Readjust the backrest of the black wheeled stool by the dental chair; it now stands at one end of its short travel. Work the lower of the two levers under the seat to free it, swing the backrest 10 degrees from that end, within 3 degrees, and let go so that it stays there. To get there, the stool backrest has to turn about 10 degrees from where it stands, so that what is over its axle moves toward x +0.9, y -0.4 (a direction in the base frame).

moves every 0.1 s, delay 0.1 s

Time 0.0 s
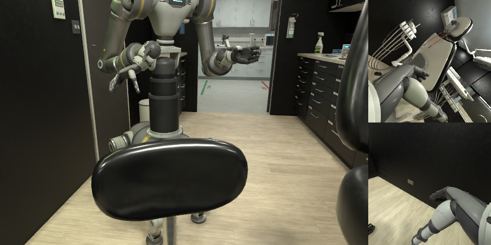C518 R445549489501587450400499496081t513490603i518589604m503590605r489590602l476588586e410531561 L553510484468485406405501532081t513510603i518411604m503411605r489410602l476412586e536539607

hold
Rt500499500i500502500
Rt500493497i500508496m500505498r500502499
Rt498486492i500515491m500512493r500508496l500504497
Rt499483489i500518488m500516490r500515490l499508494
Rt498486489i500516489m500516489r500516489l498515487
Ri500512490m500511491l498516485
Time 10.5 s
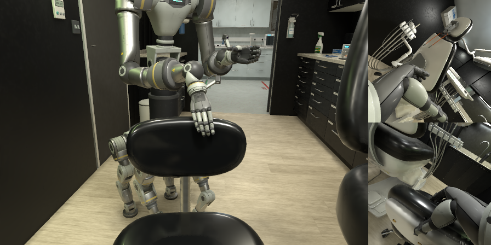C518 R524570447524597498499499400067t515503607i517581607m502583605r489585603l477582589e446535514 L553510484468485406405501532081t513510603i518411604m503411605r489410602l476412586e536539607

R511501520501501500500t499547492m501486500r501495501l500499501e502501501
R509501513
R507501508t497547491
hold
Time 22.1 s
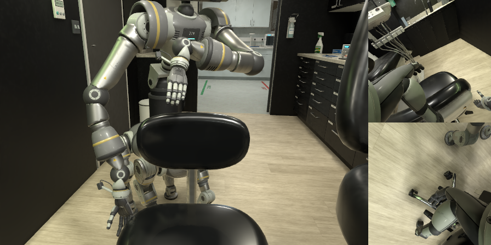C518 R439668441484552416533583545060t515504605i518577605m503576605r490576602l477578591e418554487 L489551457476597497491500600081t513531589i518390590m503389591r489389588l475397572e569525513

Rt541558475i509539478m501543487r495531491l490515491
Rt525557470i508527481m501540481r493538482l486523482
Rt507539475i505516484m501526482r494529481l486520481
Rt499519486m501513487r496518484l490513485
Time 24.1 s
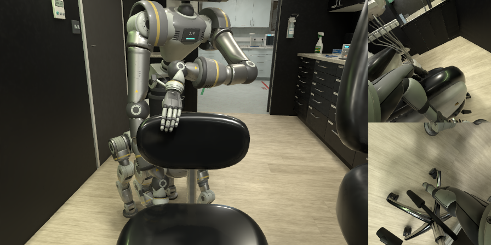C518 R473684453477550417535584541014t557574573i525597599m505606604r484595601l464586585e455570498 L484571456476597497490500600081t513516600i517407603m503405603r490406600l476409584e564534516

R504503502l499503498 L500502500t500497502i500504502m500505502r500505502l500503502
R508505507 L499504500t500496503
R507503505 Lt500496502
Lt500492502i500504501m500502500
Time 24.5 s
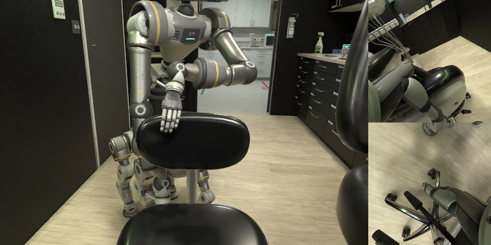C518 R475686455477551417535584541022t557573573i526604596m505611600r483605596l463589583e458570498 L484572456476597497490500600081t513514602i517411604m503410605r490411602l476412586e564535516

Lt500480504i500510503m500506501
Lt500497501i500501500m500502500r500501500
Li500502500m500504500r500504500l500502501
Lt500505499i500497499m499500500
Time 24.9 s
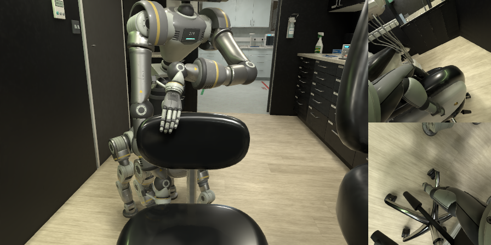C518 R475686455477551417535584541022t557573573i526604596m505611600r483605596l463589583e459570498 L484572456476597497490500600075t513502605i517416606m503414605r490412602l476412586e564535516

Lt500497499m500500501r500504500
Lt500495500m500499500r500499500
Lt500495500r500498500
Lt500495500m500499500l500496498
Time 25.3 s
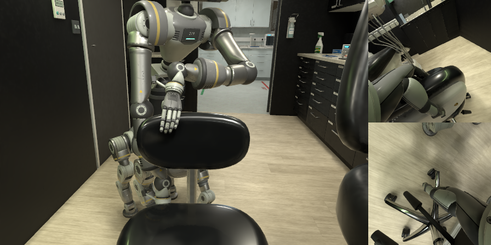C518 R475686455477551417535584541022t557573573i526604596m505611600r483605596l463589583e459570498 L484572456476597497490500600074t513501605i517414605m503414605r490412602l476414587e564535516

Lt500495500m500499500
Lt500495500
Lt500495500
Lt500489500i500504501m500503500r500501500l500502501
Lt501472497i500514503m500508501r500504501
Lt503455488i499523502m500513500r500506501l500502501
Lt504451485i499525502m500514500r500507501
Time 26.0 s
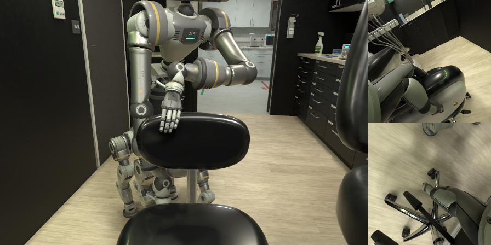C518 R475686455477551417535584541022t557573573i526604596m505611600r483605596l463589583e459570498 L484572456476597497490500600067t513495605i518417606m503414605r490413602l476412586e564535516

Lt505449481i499526501m500518499l500499500
Li499529499m500519499r500507501
Lr500508501
Ll500502501
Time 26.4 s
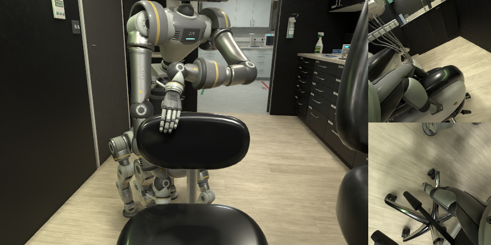C518 R475686455477551417535584541022t557573573i526604596m505611600r483605596l463589583e459570498 L484572456476597497490501600064t513493605i517418606m503415605r489413602l476412585e564535516

hold
R500500499
R500499497498501501500 L501500501
R499498494495501501500 L501500504t504450481l500499499e500506504
R498496491492501501500 L502500508e500511508
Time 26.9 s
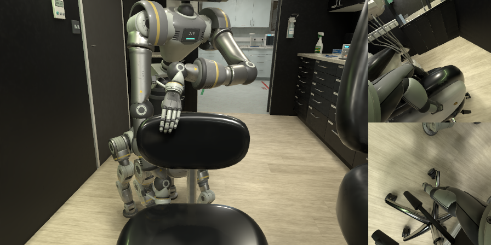C518 R475685454476549416535585540022t557573573i526604596m505611600r483605596l463589583e459570498 L484572456476597497491501600064t513493605i517418606m503415605r489413602l476414586e564535516

R497494489491501501500 L502500511e501511509
R498495490492501502500 L501500513e502508507
R498496492494501501500 L500500513
L499500511
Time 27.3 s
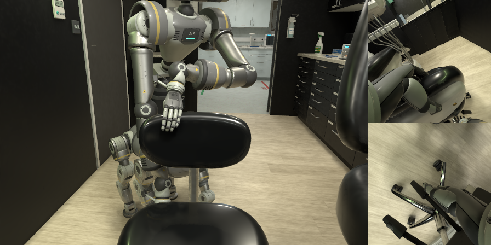C518 R474683450474539412533590530022t557573573i526604596m505611600r483605596l463589583e464571499 L485572460476597497490501600064t511493605i517417606m503414605r489412602l476413585e565539519

R499499499499500500500 L498500508i500530499r501510502l500499500
L498500505
Lt507452482
Ll500502501
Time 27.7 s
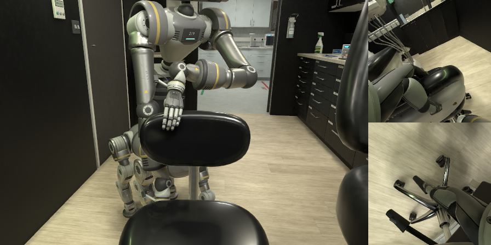C518 R474683449474537411533590527022t557573573i527604595m505611600r483605596l463589583e465571499 L485572463476597497490501600064t512492604i518417605m503414605r489412602l476411585e566540521

Rl500499501
Ri499500499 L498500503
R502499501l500498501 L498500505l500499500
R505500503 L498500507
R507500505i499500500 L498500510
R508500505 L498500511
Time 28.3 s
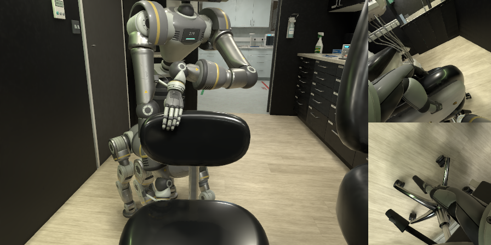C518 R475683450474537411533590527022t557573573i526604594m505611600r483605596l463589583e466571500 L485572463477597497490501600064t512492604i518416605m503414605r490412602l476411585e566540521

R505500505 L498500510i499531499m500521499l500502501
R504499503i499499501l500501500 L498500509
hold
Ri499498502
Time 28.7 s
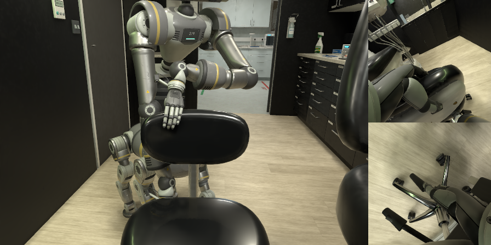C518 R478683452474537411533590527022t557573573i526605594m505611600r483605596l463588584e466571501 L486572467477597497490501600064t513492605i518417605m503414605r489412602l477413586e567541522

Ll500499499
Ri499497502
Ri500499501m500495503r500498501l500499500
Rm500489505r501492504l501494502
Ri501500500m500489505
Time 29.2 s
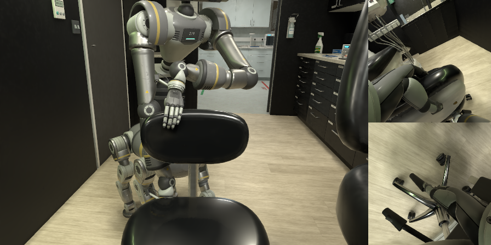C518 R478683452474537411533590527022t557573573i526606594m505610601r483605596l463588584e466571501 L485572467477597497490501600064t514492604i518417605m503414605r489413602l477412585e567541522

Ri500500499m500489504r501491504l502493503
Ri500501499m500499501r501491503l500500501
Rr501491503
Rr501491502
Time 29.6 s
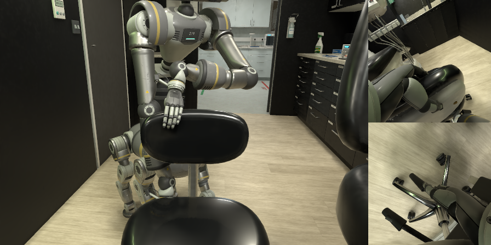C518 R478683452474536411533590527018t557573573i526606594m505601605r484594601l464584586e466571501 L485572467476597497490501600064t514492605i518417605m503414605r489412602l477412585e567541522

Rt499501500i499494504m500492503r500498501l501496501
Rt498502499i499490506m500486504r501495502l502492503
Rt496503499i498486507m500482505r501490503l503490503
Rt496503498i499489505r501489503
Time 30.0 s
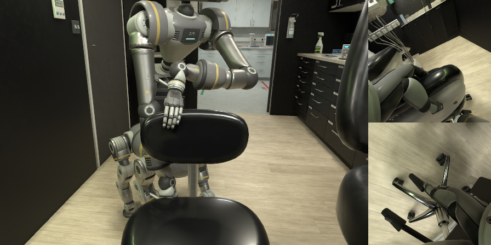C518 R478683452474537411533590527013t556574573i526603596m505597607r485590603l464582587e466571501 L485572467476597497490501600064t514492605i518417605m503414605r490413602l477412585e567541522

Rt496503498i498489505m500484503r501487502l503491503
Rt497502499i498488505m500486502r501488501l503490503 Lt502453482m501520500
Rt497502499i497488504m499486502r501489501l503490502
Ri498488504m499485501r502487501l502492502
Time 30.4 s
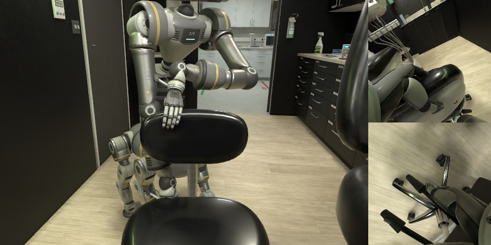C518 R478683452474537411533590528003t552578571i526596599m505589609r486581604l466577589e467571501 L485572467476597497490501600064t515492604i518416605m504414605r490413602l477412585e567541522

Ri498488504m499485501r502486501l502492501
Ri498487504m500485501l502491501
Rm500485501r501487500
Ri498488503m500485500l503491501
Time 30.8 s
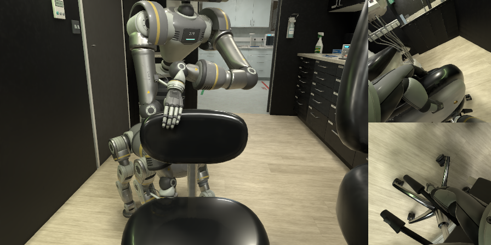C518 R478683453474537411532590528000t550579570i525591601m505583610r487577605l467574589e468571501 L485572467476597497490501600064t515492605i518416605m504414605r490412602l477412585e567541522

Rr501488500l503491501e504498497 Lt503454481i499531500m500521499r500508502
Ri498488502m499486500r501487500l502490501e501498495
R494494492i498488502m499485500r501487499
R490491490i498488502 Lt502456482i498533501r500506502
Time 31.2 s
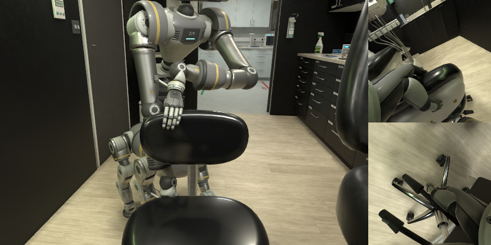C518 R479684454475538411533590529000t550579570i525589601m505578610r488572605l468571589e469571502 L485572466476597497490501600063t516488604i519413604m504410605r490409601l477411584e567541522

R487488486498502500500i498488502m500487499l502491501
R487486484 L499497508
R483486485
R483487486i498491502
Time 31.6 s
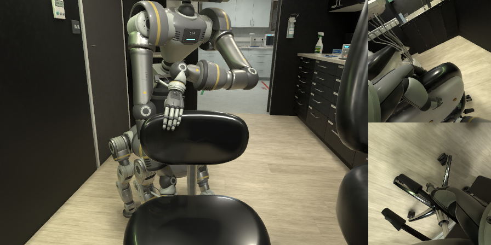C518 R479682454475535410532591527000t550579570i524586602m505576609r488573604l469574589e461571500 L486572465476597498490500600063t518485604i518410603m503408604r489407601l477410584e567541522

R499498502500500500500 L498498505r500510502l500502501
R500498502500500499500
Rl500485502
R501498504501501499500
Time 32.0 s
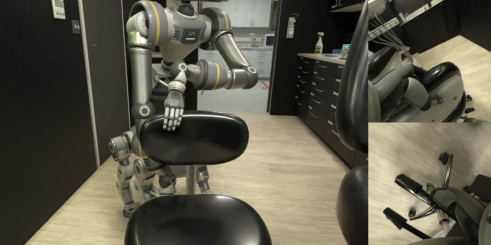C518 R478681453476533409530592525000t550579570i524588602m505579609r488575604l470576589e460570499 L486572463476597498490499600063t519484604i518410603m503408604r489407601l476410584e566540521

Lt499460482i499536502r501508502
R500497502500501499500
R499497502
Rr500485500
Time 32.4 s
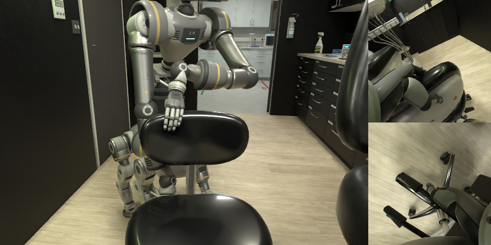C518 R479680452479529407526594523000t550579570i524589602m506579609r488575604l470575589e463570500 L486572463476597498490499599063t520484604i517409603m503408604r489407601l476411584e567540522

R499496500499501499500
hold
R495497500501504497500
R499496500499500500500
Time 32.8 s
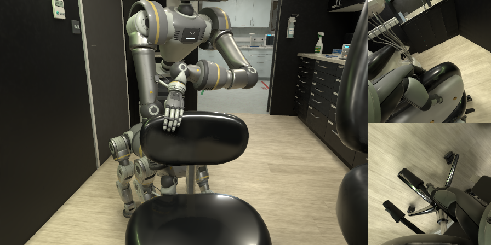C518 R480680453481527406523595523000t550579570i524588602m505578609r488572604l470571590e468570503 L486573463476597499490499600063t520483604i518409603m503407604r489407601l477410584e566540522

R498496500
hold
hold
R497496499 L498496511
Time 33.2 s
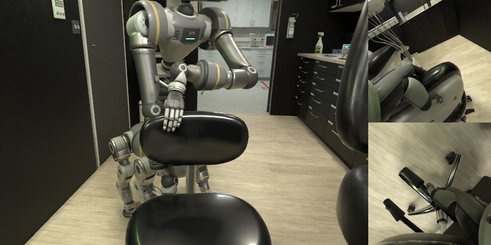C518 R481680453482527405521595523000t550579570i524589601m505577609r488571604l470570590e470571504 L486573463476597499490499600062t520483604i518409603m503407604r489407601l477410584e566540522

hold
hold
hold
hold
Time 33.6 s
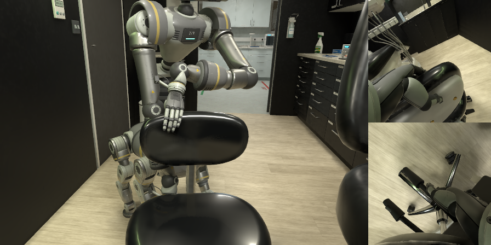C518 R481681453482527405521595523000t550579570i524589601m505577609r488571604l470570590e470571504 L486573463476597499490499600062t520483604i518409603m503407604r489407601l477410584e566540522

R497495496 L499496504499500500500
R498494494 L500497497501500500500
R499494492 L501497492502500499500
R499493489 L502497489502500500500
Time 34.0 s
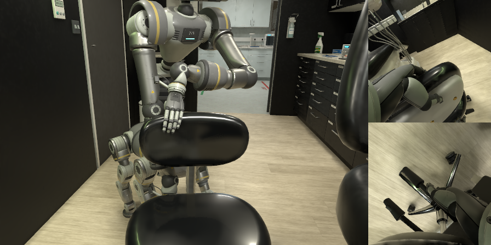C518 R481680453482527405521595523000t550579570i524589601m505577609r488571604l470570590e470571504 L486573460475597502491496600062t520484604i518409603m503408604r489407601l477410584e566539521

R500492487 L503497488501499500500
R499491484 L502497489501499500500
L501496493
R498492484 L500496497500500500500
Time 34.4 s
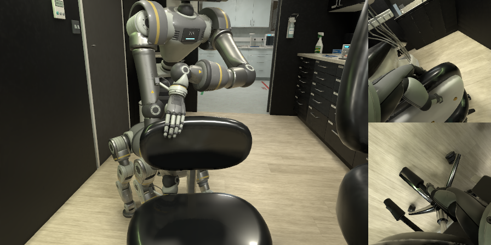C518 R482680454482527405520595523000t550579570i524589601m505577609r488571604l470570590e470571503 L487574453476597506491491599062t520483604i517410603m503408604r489407601l476411584e563537518

hold
hold
hold
hold
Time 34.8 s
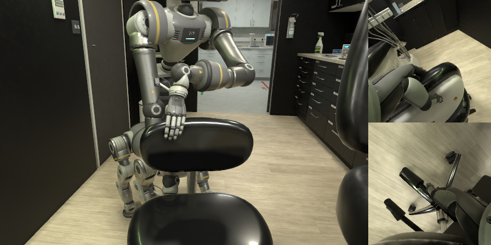C518 R482680453482527405520595523000t550579570i524589601m505578609r488571604l470570590e471570503 L488575451476597507490490599062t520483604i517410603m503408604r489407601l476411584e562536517

hold
R497493485m499488500r500490500l500492501
R498492484t502499501i500498501m499502501r499503501l498499500 L497495508
Rt505497502i502514494m499528495r497523497l494514496 L497495509
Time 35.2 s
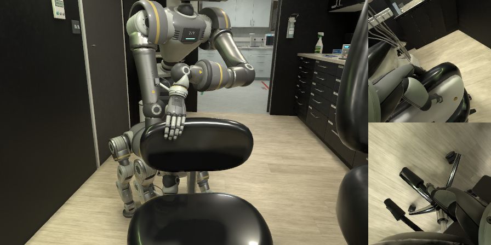C518 R482680453482527405520595523000t550579570i524589601m505578609r488572604l470571590e471570504 L488575451476597507490491599062t520483604i517409603m503408604r489407601l476411584e562536517

R498492483t507495502i504522488m500539487r494539486l492521491 L497495511
Ri504517489m500530486r495534484l492520489 L497496512
R499498502500500500500i503501500m500513492r497517490l496510493 L500498503
R496502503i501482513m500493504r501494504l499497501 L499496503
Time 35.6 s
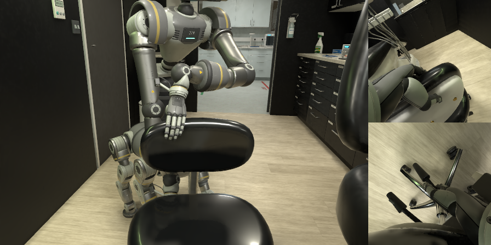C518 R484677452484519403522596515032t557574572i525619583m505619595r482612591l465593581e470570504 L488575452476597507490491599061t518482604i517409603m503407604r489406601l476410584e562536518

Ri501478516m500486510r502487509l498491505
Ri501472518m500484510r501488507l499491505 Li500534502m500523500r500506502
Ri501473515m501488507l499493503
Ri501472514m501490505r500497501l499494502
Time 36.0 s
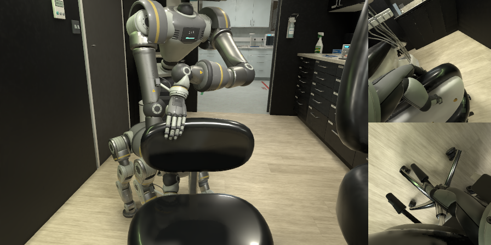C518 R483678453484522404522596518024t557574572i525611590m504609602r483601598l463586585e471570504 L488575451475597506491491599062t518484604i517411603m503409604r489408601l477411584e562536518

Ri501471513m501492504
Ri501470512
Ri501470511
Ri500470511l498500500
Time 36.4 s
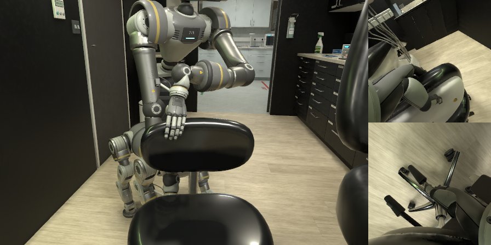C518 R483679453483524404523595520018t557574572i525605594m504602605r483599599l465582587e470570504 L488575451475597506490491599062t518484604i517411603m502409604r489408601l477411584e562537518

Ri500469510m501499500l497501499
R495498498499500503500i501475509m501507497r500506497l496507496 L498496502
R494501500502500503500m500509495l496508495 L498496500
R495503502505501503500m500509496l496509494 L498496496
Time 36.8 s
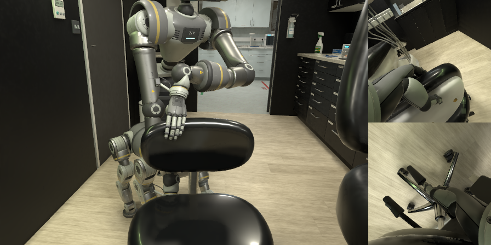C518 R483679454484526405523595522017t557574572i525602596m505605604r483602597l464584586e470570504 L488575451475597506491491599062t518484604i517411603m502409604r489408601l477411584e562537518

R496504503507500503500i502479507m499505497l496506495 L498496492
R496504502508500503500i504484505l497504497 L498496487t500458481i500532501m502521500r501505501
R496504502509500502500i505487504l497503498 L498496482t500456482i500529501r501504501
R495501496507500502500i505489503 L499496480t500453480r501503501
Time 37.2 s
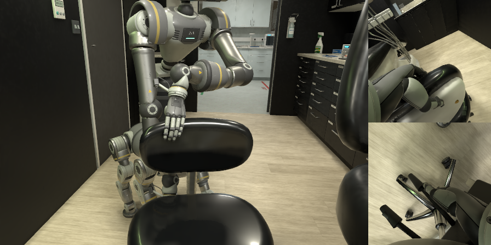C518 R481682455483536408521592532014t557574572i526590602m505611601r483605596l462591581e467571502 L487575448476597506490491599062t519490605i516416605m502415605r489413603l477412585e560536516

R492498490504500501500i502508497l498500500 L500496479t499451479m502515500r500506501
R483494484502500500500i499518493l499499501 L500496480t498452480i501526501m502514500
R471490477i498518493l501498502 L501496482
R463487475501500500500i498512495l502497502 L501496485e495490492
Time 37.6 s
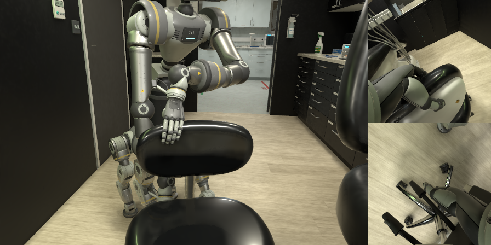C518 R476681450482541410520591537018t557574572i528596599m505612600r483605596l460592581e460570497 L486575440476597506490491599061t520490605i516416605m503415605r489415603l477412585e556534514

R460485479 L501496488e497487492
R458483483501500500500l501498501 L502496491500501500500t495454481r501505501e499490494
R457481487 Le500494496
R458481490501500500500 L501497497
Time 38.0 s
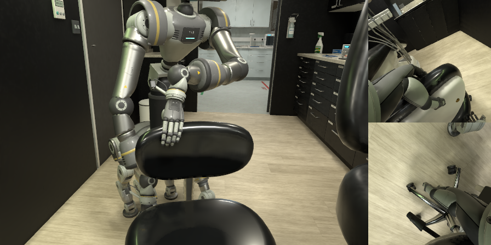C518 R459674442482542411520590538022t557574572i526604595m505612600r483605596l462589583e441564490 L486575437476597506490491599061t521489605i516416605m503415605r489415603l477412585e554531511

R461481493
R468484495 Lt494453480i502526501
R477488497
R487493499
